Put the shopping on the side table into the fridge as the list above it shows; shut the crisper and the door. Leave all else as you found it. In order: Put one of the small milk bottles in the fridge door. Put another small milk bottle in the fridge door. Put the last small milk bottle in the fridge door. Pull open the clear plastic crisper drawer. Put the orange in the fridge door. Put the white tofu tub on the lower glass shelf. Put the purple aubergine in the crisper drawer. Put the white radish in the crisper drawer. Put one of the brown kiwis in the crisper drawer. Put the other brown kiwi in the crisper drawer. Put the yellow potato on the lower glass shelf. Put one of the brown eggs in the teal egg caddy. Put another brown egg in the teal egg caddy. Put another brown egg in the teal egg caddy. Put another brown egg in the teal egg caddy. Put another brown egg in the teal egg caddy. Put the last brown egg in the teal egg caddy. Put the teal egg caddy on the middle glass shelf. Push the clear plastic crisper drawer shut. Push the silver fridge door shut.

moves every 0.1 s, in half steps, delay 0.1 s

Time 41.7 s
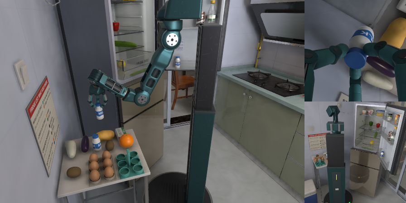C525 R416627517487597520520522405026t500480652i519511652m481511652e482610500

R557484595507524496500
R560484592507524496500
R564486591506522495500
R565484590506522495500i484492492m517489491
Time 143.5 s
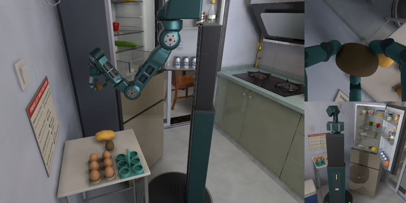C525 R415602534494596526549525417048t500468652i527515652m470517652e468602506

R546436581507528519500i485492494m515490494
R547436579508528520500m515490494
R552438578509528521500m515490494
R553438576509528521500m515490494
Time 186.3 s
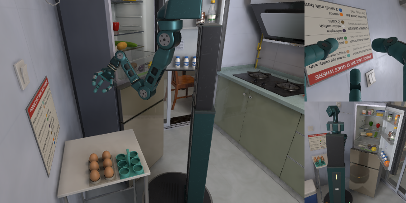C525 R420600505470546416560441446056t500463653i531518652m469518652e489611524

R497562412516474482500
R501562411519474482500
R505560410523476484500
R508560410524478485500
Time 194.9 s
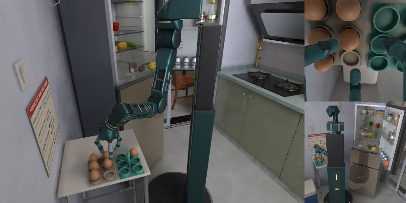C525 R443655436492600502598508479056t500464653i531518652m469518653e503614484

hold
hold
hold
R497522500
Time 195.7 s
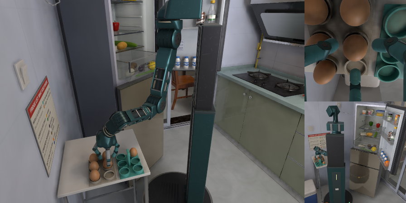C525 R441664435492600502597508479056t500464653i531518652m469518653e502613483

R499524501t500505500
R499514501t500505500i496498500m505497500
Rt500505500i496498500m505497500
Rt500505500i496498500
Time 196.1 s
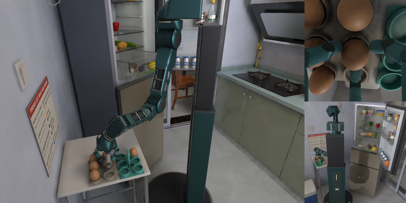C525 R441668435492600502597509479044t500470653i527516652m474515653e502613484

Rt500505500i496498500m501500500
Rt500500499i496498501
Rt500499499i496498500
Rt500505499i497498499m506496498
Rt500510497i492496496m511493495
Rt500512497i491495496m513492495
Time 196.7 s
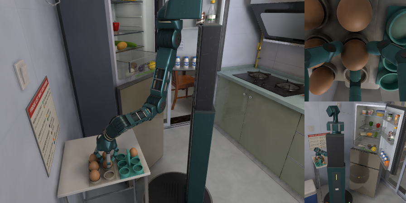C525 R441668435492600502597509479039t500472652i523513653m475514653e502613484

Ri491494495
R500496500
R501484501i490494496m512492495
R504470504t500510496i490494496m513492495
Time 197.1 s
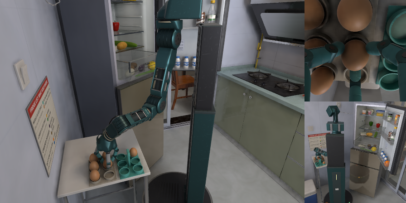C525 R441668435492600502597509479037t500474653i523513652m476514653e502613484

R516460517500498500500
R532458531500494500500t500511496i489494495m514491494
R548470548500492500500t500512495i487493494m515490493
R555488558500490500500t500513495i486492494m516490493
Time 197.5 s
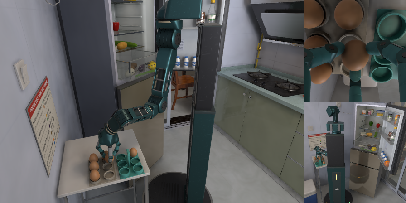C525 R444661438491600501598509481037t500474653i523513652m476514653e505615487

R548510551500490500500m516490493
R533528535m516490492
R516534517501498499500
R504534507
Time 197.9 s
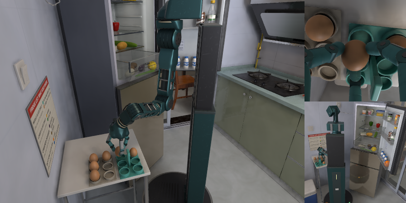C525 R454662449491600500599509487036t500474652i522513652m476514653e514618500

R500528500
R500520500
hold
R501502501m516490493
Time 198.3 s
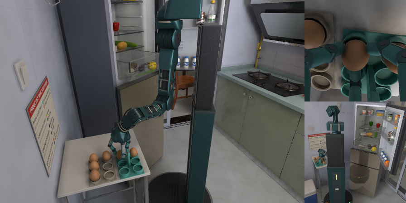C525 R455668450492600501599509487036t500474652i522513652m476514652e515618501

hold
hold
Rt500510497i490494496m512492495
R500502500t500503499i497498499m504497499
Rt500499500i501500500m499500500
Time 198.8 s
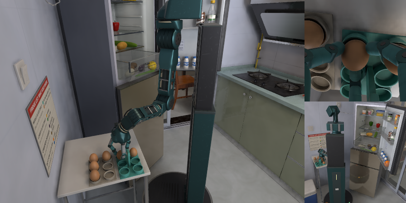C525 R455668450492600501599509487036t500474653i522513652m476514652e515618501

Rt500499500i501501500
Rt500498500i501501500m499501500
R500496500t500498500i502501500m498501500
R500476500t500494500i505503500m495503500
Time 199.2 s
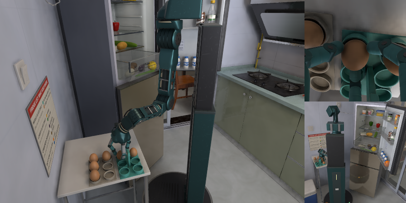C525 R455668450492600501599509487041t500471653i525514652m474515653e515618501

R500456500t500498499i502501500m498501499
R484450501494506500500t500494499i506503500m495503499
R463456505489512497500t500496500m497502500
R440468507483516494500
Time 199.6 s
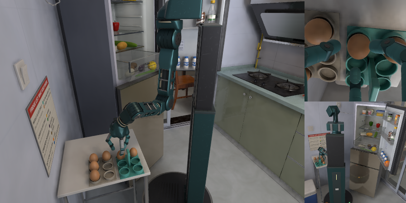C525 R453660450492600498598508484051t500466652i529517652m471517652e514618500

R428482508480520491500
R432494509482518492500
R447498508485514495500
R472498505
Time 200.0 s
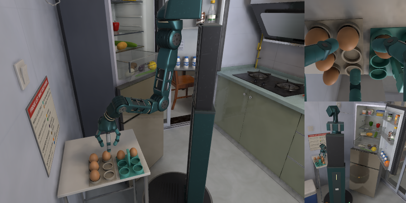C525 R439656451497599485596499471056t500464653i531518652m469518653e507617496

hold
hold
R503500500499500501500
hold
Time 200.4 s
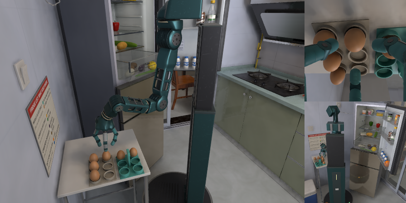C525 R437656451496599483595498469056t500464653i531518652m469518653e505617496

hold
R499522496
R497544491
R497548491
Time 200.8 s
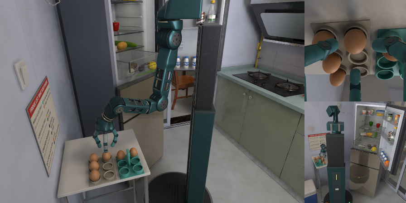C525 R437659451496598483595498469056t500464653i531518652m469518653e505617496

R499540493t500503500i498499501m503498500
R500532494t500506500i496498501m505497500
R500524497i496498500
R499512499t500506500i495497500m505497500
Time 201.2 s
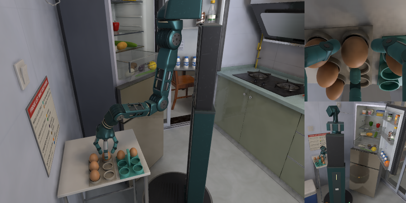C525 R436668449496598483595498469047t500469653i529517653m473516653e506617496

Rt500506500i495497500m505497500
Rt500506500i495497500m505497500
Rt500501500i495497500m505497500
Rt500502499i499499499m502499499
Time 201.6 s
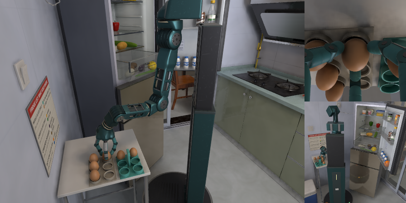C525 R436668449496598483595498469039t500473653i524514653m476514653e506617496

Rt500506497i493496497m507496497
Rt500512495i488493494m512493494
Rt500514495i484491493m516490492
hold
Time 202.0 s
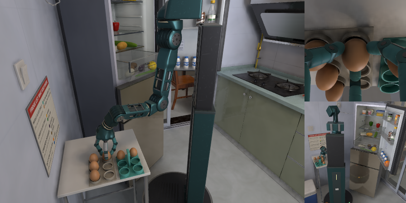C525 R436668449496598483595498469036t500474652i523513652m477513652e506617496

hold
R501484499
R504466496500498500500
R514452489501492501500
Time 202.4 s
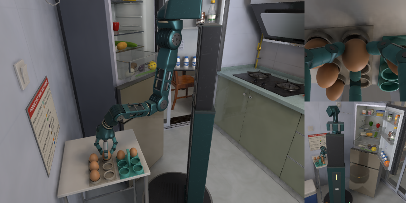C525 R436666449496598483595498469036t500474652i523513652m477513652e506617496

R529446481501484501500
R546452470500474503500
R560466462500466503500
R570492464501464501500
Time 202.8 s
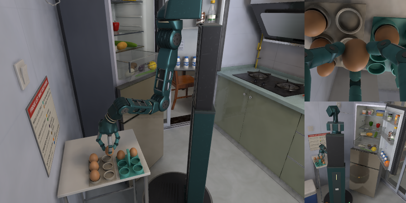C525 R444656444497598482599501484036t500474652i523513652m477513652e507617496

R569518471501468499500
R554536479502478496500
R536544485500486494500
R519542493
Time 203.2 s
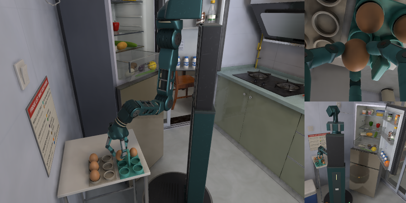C525 R457660438501599484600500504036t500474652i523513652m477513652e513618499

R507536496499498499500
R501526499
R500518500
hold
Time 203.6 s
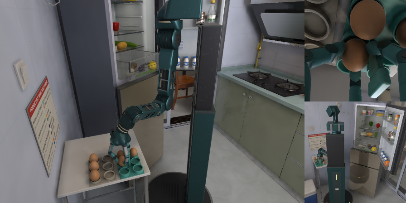C525 R459667437503599483600498506036t500474652i523513652m477513652e514618501

hold
hold
R500502500t500506498i492495497m508495497
Rt500499500i499500500m501500500
Ri501500500m499500500
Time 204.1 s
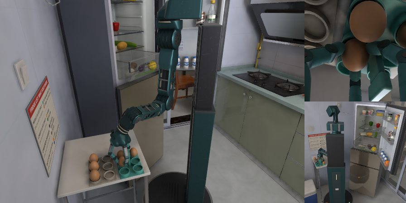C525 R459668437503599483600498506036t500474653i523513652m477513652e514618501

Rt500499500i501501500m499501500
Rt500499500i502501500m498501500
R500498503t500498500i502501500m498501500
R500480506t500493500i505503500m495503500
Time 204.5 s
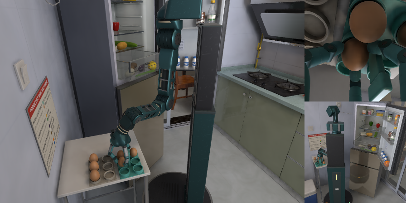C525 R459668437503599483600498506041t500472653i525515653m475514653e514618501

R497462508i504502500
R487454504501502501500t500496500
R472454494504504502500
R451464475508510500500t500498500i502501500m498501500
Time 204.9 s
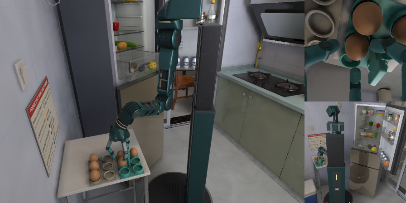C525 R457660438502599484600499505051t500466653i529517653m471517653e513618500

R435476457513514499500m498501500
R427488440516520499500i502501500
R426498433516524499500
R434500433511522500500
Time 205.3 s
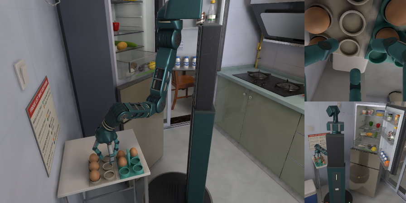C525 R443656428501600493600498493055t500464653i531518653m469518653e501614485

R445500442508520500500
R457498455507518502500
R470498468504512502500
R485498484501506501500
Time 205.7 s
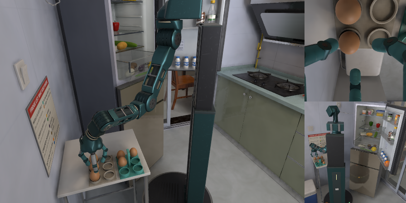C525 R431656417501600500598499478056t500464653i531518653m469518653e489602467

R496500496
hold
hold
R500522500
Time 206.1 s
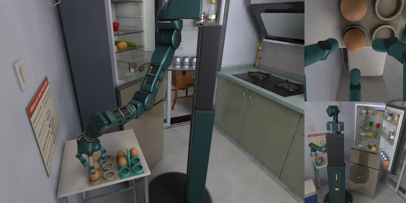C525 R430656416500600500597500477056t500464653i531518653m469518653e487599464

R500544500
R500548500
R500542500t500504500i497498500m503498500
R500532500t500506500i495497500m505497500
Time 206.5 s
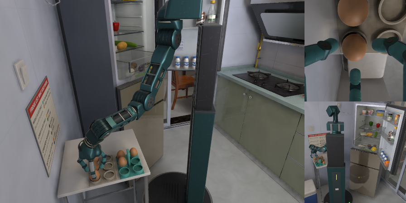C525 R430664416500600500597500477056t500464653i531518653m469518653e487599464

R500524500
R500512500t500506500i495497500m505497500
Rt500506500i495497500m505497500
Rt500506500i495497500m505497500
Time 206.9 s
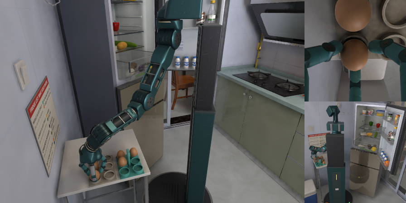C525 R430668416500600500597500477043t500471653i526515653m474515653e486598463

Rt500501500i495497500m505497500
Rt500504498i496498498m504498498
Rt500509497i491495496m510494496
Rt500514495i486492493m515491493
Rt500514495i485491493m516491493
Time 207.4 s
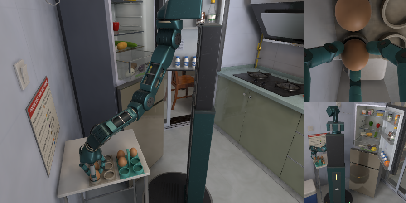C525 R430668416500600500597500477038t500473653i523513653m476514653e486598464

hold
hold
R500486500
R503470500
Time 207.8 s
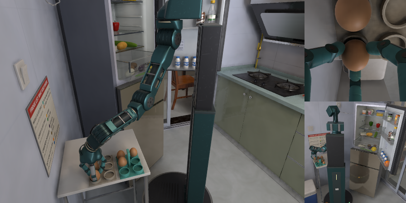C525 R430668416500600500597500477036t500474653i523513652m477514653e486598464

R514460503501502501500
R531456507501504501500
R555456511500506500500
R579464516500510500500
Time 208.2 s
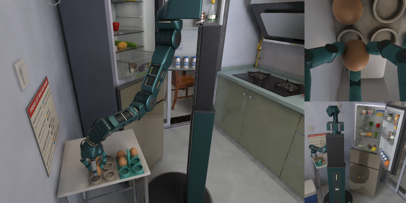C525 R433661416499600500597501476036t500474653i523513652m477514653e489601465

R591478521500512500500
R594494524499512499500
R584512525500510497500
R567528525501508499500
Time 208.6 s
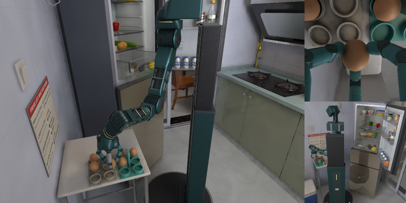C525 R452655420499600499595501468036t500474653i523513652m477514653e500609472

R545536518501506499500
R524540511
R510536505
R504530502
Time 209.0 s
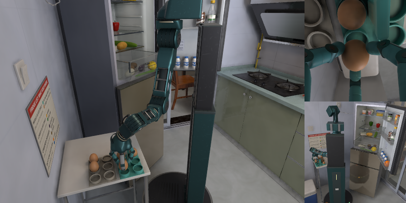C525 R463664424500600500593500464036t500474653i523513652m477514653e506612478

R500522500
R500516500
R500508500
hold
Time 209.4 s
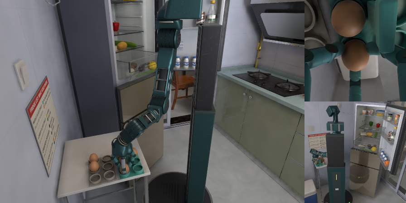C525 R463668424500600500593500464036t500474653i523513652m477514653e506612478

hold
R500500500t500509496i489494495m512493494
R499502501t500503499i496498499m504498499
Rt500499500i501500500m499500500
Rt500499500i501501500m499501500
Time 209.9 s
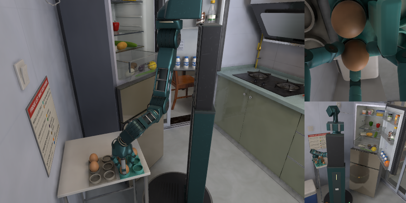C525 R463668425500600500593500464037t500473653i523513652m476514653e506612478

Rt500498500i502501500m498501500
R500496500t500498500i502501500m498501500
R500480500t500494500i505503500m495503500
R499458499
R490442498497504500500m497502500
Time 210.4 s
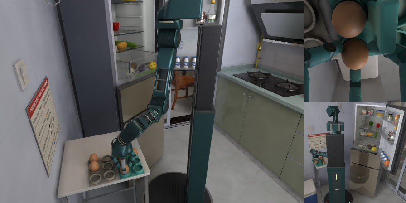C525 R463665425500600500593500464047t500468653i527516653m472516653e506612478

R477436497493510501500m499500500
R458444502490516501500t500497500i502501500m498501500
R439458514489520500500i502501500
R424476530490524501500
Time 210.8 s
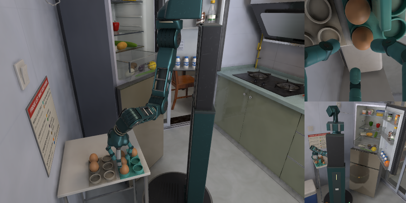C525 R458654424499600495591499458052t500465653i530517653m470517653e503611477

R414492543491526503500
R411506554491528503500
R415516558491528503500
R423518556493526504500
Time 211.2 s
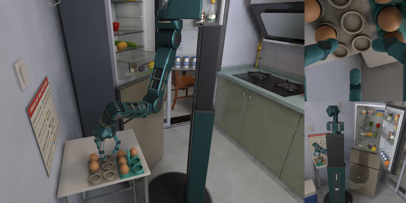C525 R440652433497599488581496441056t500463653i531518653m468518653e496610479

R433516552496522504500
R445514544496518504500
R459510533496514504500
R478506518
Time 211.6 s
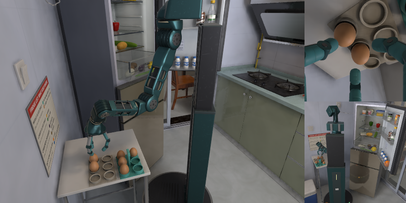C525 R425655444492598484570494429056t500463653i531518653m468518653e491610483

hold
R500500500500500500500
hold
R500502500
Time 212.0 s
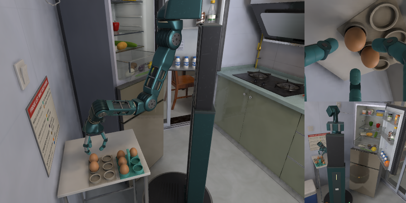C525 R422656446491598484568494426056t500463653i531518653m468518653e490610484

R499522499
R497542494
R499546493
R497540494t500504500i497498500m503498500
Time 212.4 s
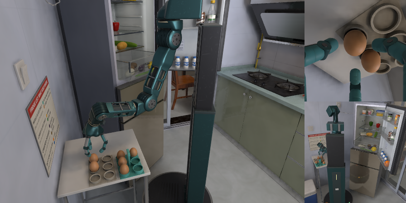C525 R422662445491598484568494426056t500463653i531518653m468518653e490610483

R497532497t500506500i495497500m505497500
R497522497t500506500
R499512499t500506500i495497500m505497500
Rt500506500i495497500m505497500
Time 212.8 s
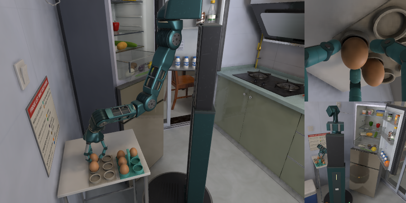C525 R421668444491598484568494426047t500468653i527516653m472516653e489609483

Rt500506500i495497500m505497500
Rt500506500i495497500m505497500
Rt500504498i496498498m505497498
Rt500508496i490494495m511494495
